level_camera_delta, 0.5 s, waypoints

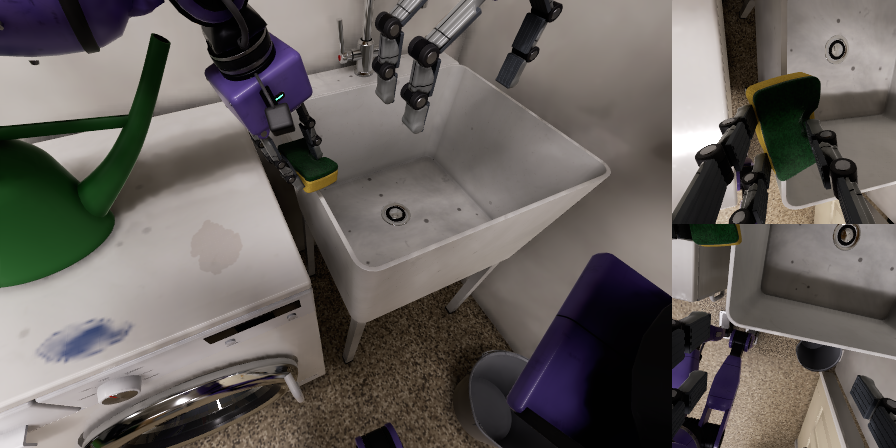R 127 170 292, 0 100 0, 92 0 40, 128. L -57 303 350, 22 96 17, 77 -28 57, 43. Camera 704, 0 81 59, 100 0 0

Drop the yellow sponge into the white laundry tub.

R500500501500500500501 L570525579500522501498
